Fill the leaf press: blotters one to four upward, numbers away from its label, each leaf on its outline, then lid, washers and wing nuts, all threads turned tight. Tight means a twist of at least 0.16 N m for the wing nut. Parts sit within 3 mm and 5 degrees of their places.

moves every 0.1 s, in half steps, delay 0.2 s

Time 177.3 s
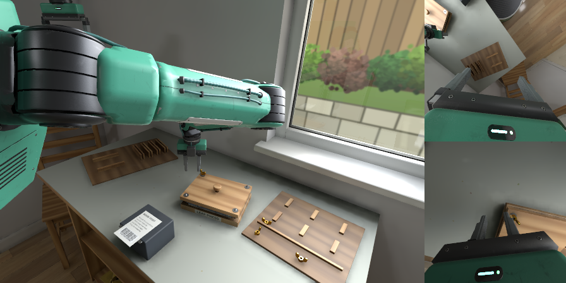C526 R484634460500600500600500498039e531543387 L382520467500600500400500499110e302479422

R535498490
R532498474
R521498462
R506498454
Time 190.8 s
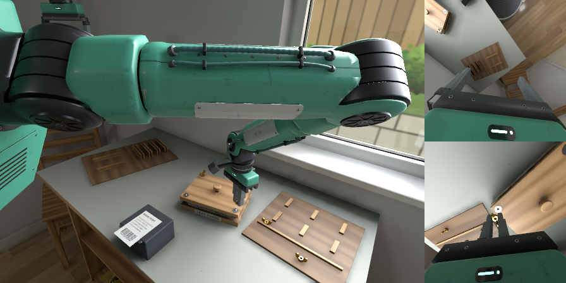C526 R524629404501600500441500580012e551517335 L382520467500600500400500499110e302479422

hold
R498496498500498500500
hold
hold
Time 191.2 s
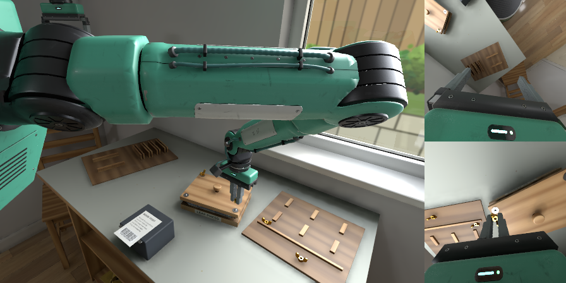C526 R523628405501600501425500567012e551518335 L382520467500600500400500499110e302479422

hold
R500518498
R500534498
R500532498
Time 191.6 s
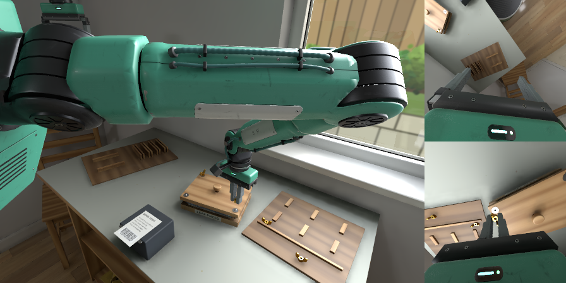C526 R523629405501600501425500566012e551518335 L382520467500600500400500499110e302479422

R498522498
R497516496
R499512496500508500500
R500510498500544500500
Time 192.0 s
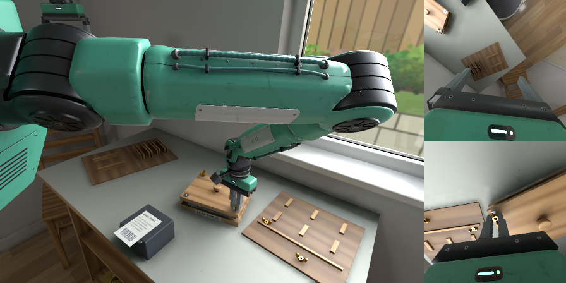C526 R523635405501600501425500566012e551521338 L382520467500600500400500499110e302479422

R500504498500584500500
R500506498500602500500
R500506498500606500500
R500506498500606500500
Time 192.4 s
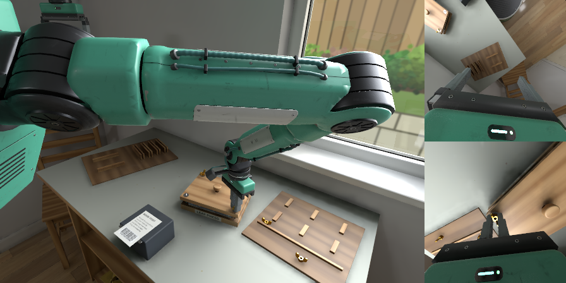C526 R523636405501600500459500591012e551522339 L382520466500600500400500499110e302479422

R500506498500606500500
R500506498500606500500
R499506496500606500500
R499506496500606500500
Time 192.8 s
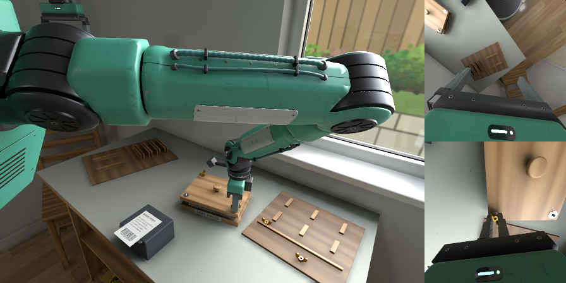C526 R523636405500600500536500593012e551522339 L382520466500600500400500499110e302479422

R499506496500598500500
R499506496500562500500
R499506496500524500500
hold
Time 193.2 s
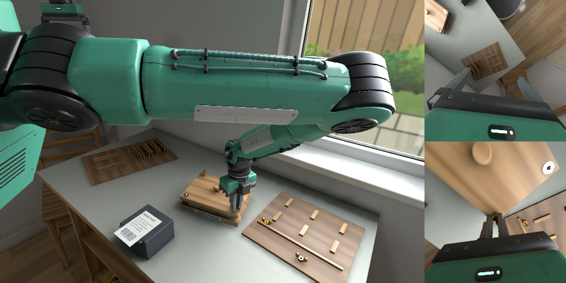C526 R523636405500600501589499546012e551522339 L382520467500600500400500499110e302479422

hold
R499506496500500500527
hold
R498504498
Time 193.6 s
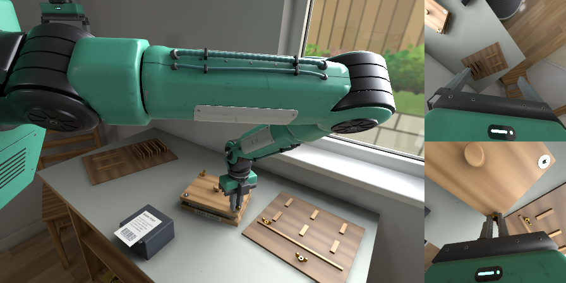C526 R523636405500600501591500541012e551522339 L382520467500600500400500499110e302479422

hold
R496492501
R497484519
R499476537
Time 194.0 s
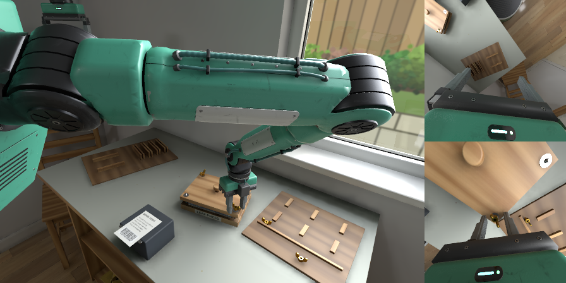C526 R523637405500600501591500541039e551522339 L382520467500600500400500499110e302479422

R508482541
R520494531
R530498517
R535496504
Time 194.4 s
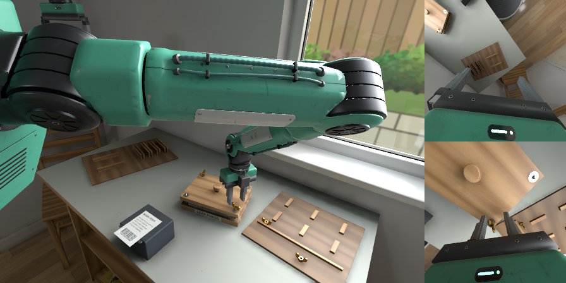C526 R524634412500600500591500541040e550524341 L382520467500600500400500499110e302478422

R536498485500500498500
R531498470
R521498458
R510498453
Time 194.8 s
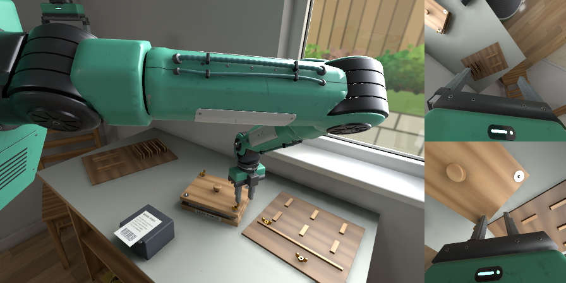C526 R532634412500600500591500541040e550523340 L382520467500600500400500499110e302478422

R494498456
R479498465
R467500477
R460500491
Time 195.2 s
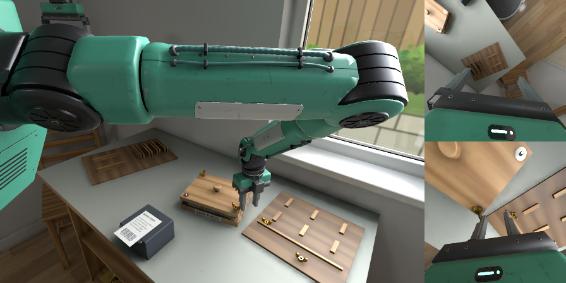C526 R533634403501600500591499541039e551518335 L382520466500600500400500499110e302478422

R459498508
R464496525
R474498537
R484498544
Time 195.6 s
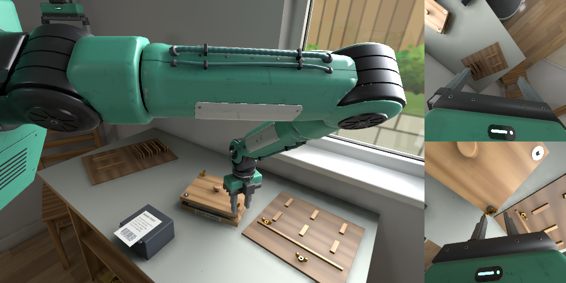C526 R526634403501600500591499541039e551519336 L382520467500600500400500499110e302479422

R501498540
R516498532
R528496519
R536496506
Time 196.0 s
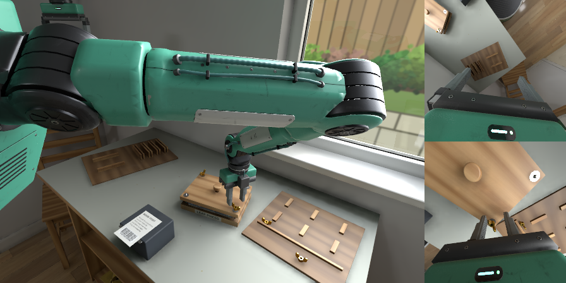C526 R524634412500600500591500541040e550524341 L382520467500600500400500499110e302479422

R539498489
R534498473
R523498461
R510498453
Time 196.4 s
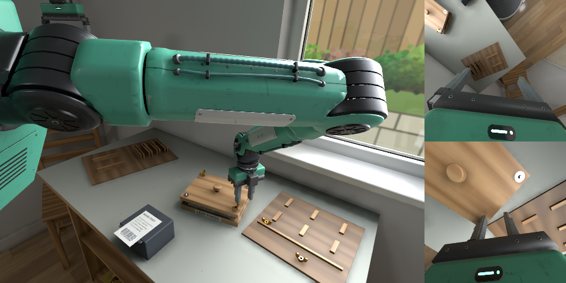C526 R532634412500600500591500541040e550524341 L382520467500600500400500499110e302478422

R496498454
R481498463
R469498475
R461498489
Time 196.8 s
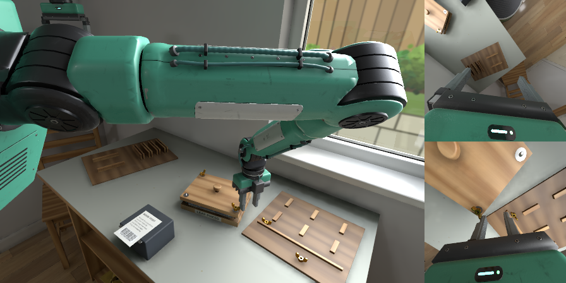C526 R533634404501600500591499541039e551518336 L382520466500600500400500499110e302478422

R458498506
R462498523
R472498536
R483498542
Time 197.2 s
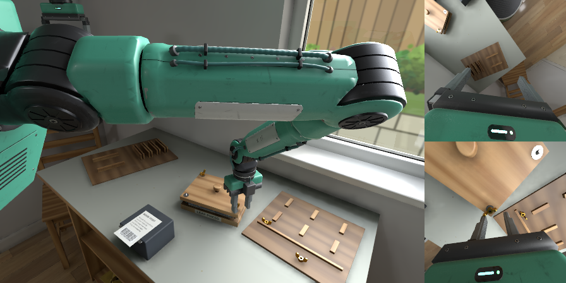C526 R526634403501600500591499541039e551519336 L382520466500600500400500499110e302479422

R499498541
R514498534
R526496522
R534496508
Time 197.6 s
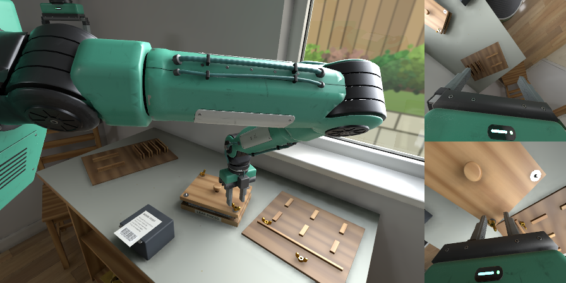C526 R524635412500600500591500541040e550524341 L382520467500600500400500499110e302479422

R537498491
R534498475
R525498461
R514498455
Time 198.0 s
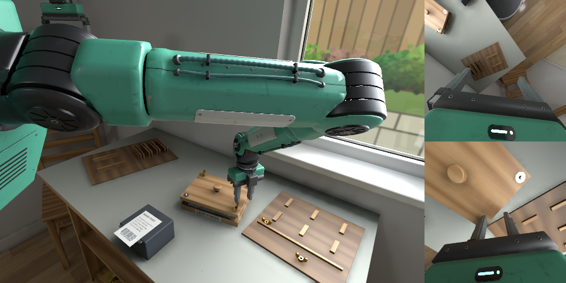C526 R531634413500600500591500541040e550524341 L382520467500600500400500499110e302478422

R498498454
R483498460
R471498473
R461498487
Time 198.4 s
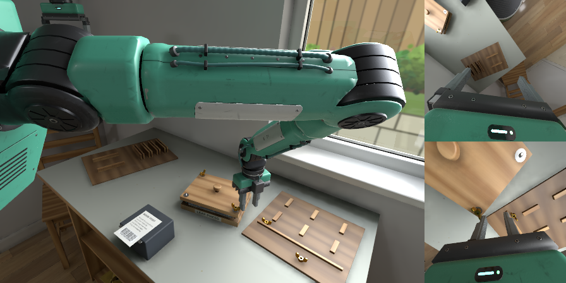C526 R533634404501600500591499541039e551519336 L382520466500600500400500499110e302478422

R458498504
R463498521
R470498534
R481498540
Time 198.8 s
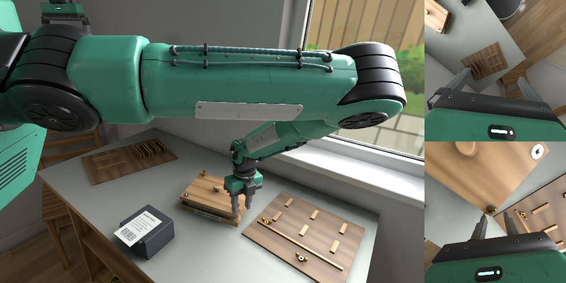C526 R526635403501600500591499541039e551519336 L382520467500600500400500499110e302479422

R497498541
R511498537
R525496524
R534496510
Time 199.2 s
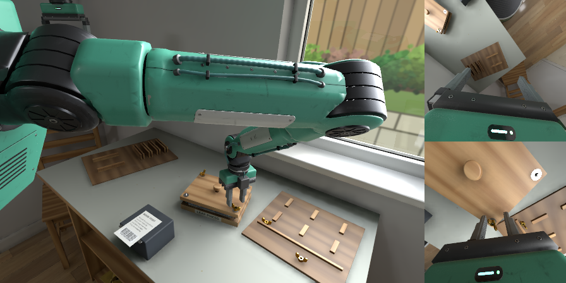C526 R524635411501600500591500541039e550524341 L382520467500600500400500499110e302479422

R537498493
R533498478
R522498465
R511496459
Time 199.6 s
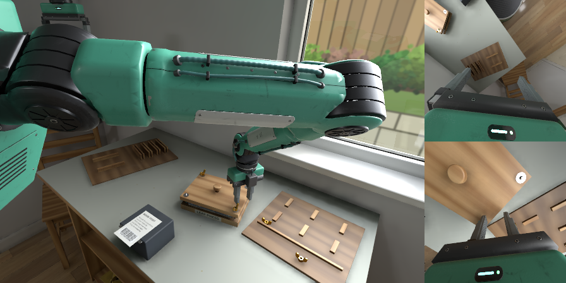C526 R531635413500600500591500541039e550524341 L382520467500600500400500499110e302478422

R505484473
R498474490
R486480499
R472492493
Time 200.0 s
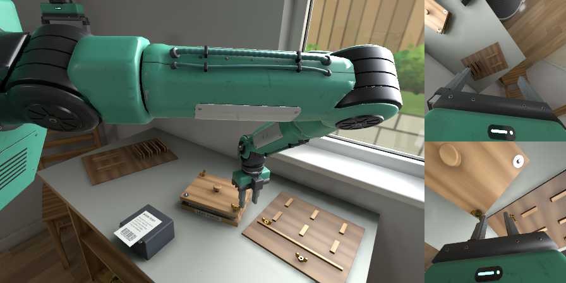C526 R533633407501600500591499541039e551519337 L382520466500600500400500499110e302478422

R453500488
R445502486
R461500489
R485498495
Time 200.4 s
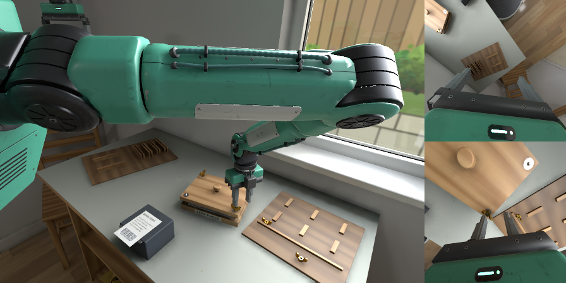C526 R526632406501600500591499541039e551519336 L382520467500600500400500499110e302479422

hold
hold
hold
hold
R498508498500490500500
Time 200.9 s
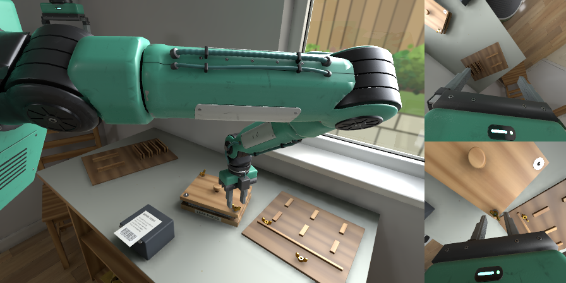C526 R523632405501600500591499541039e551520337 L382520467500600500400500499110e302479422

R498518498500478500500
R497522496500476500500
R499518496500478500473
R499510496
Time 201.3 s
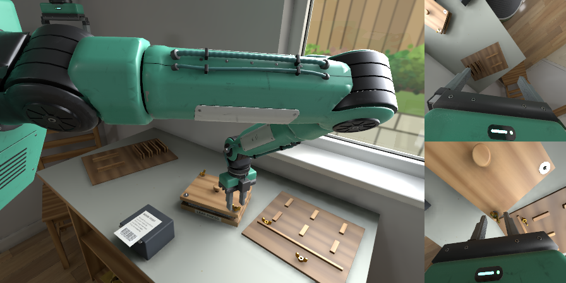C526 R523635405500600500586500551039e551521338 L382520467500600500400500499110e302479422

R498502498502496500500
hold
R498498498500506500497
R498498498500538500500
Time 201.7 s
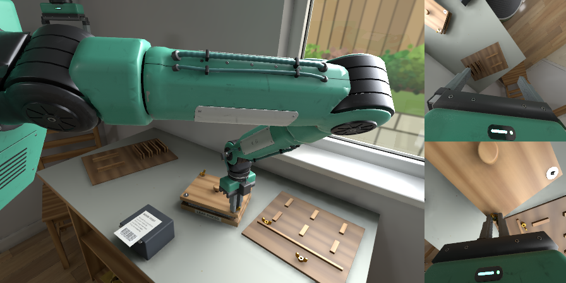C526 R523637405501600501582499557013e551522339 L382520467500600500400500499110e302479422

R498498498500572500496
R498498498500588500509
R498498498500590500500
R498498498500590500500
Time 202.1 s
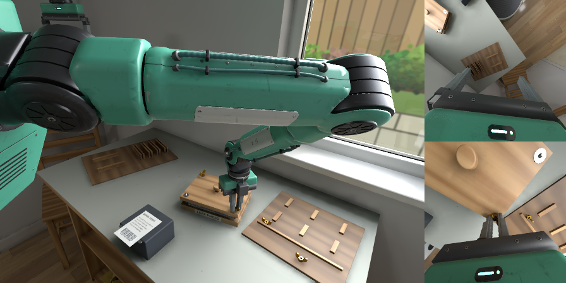C526 R523637405500600500597500524013e551522339 L382520467500600500400500499110e302479422

R498498498500590500500
R498498498500588500500
R498498498500582500500
R498498498500552500500
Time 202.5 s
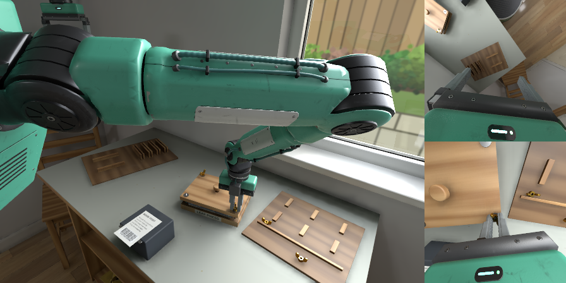C526 R523637405500600500590500457013e551522339 L382520467500600500400500499110e302479422

R498498498500520500500
hold
hold
R498498498500516500500
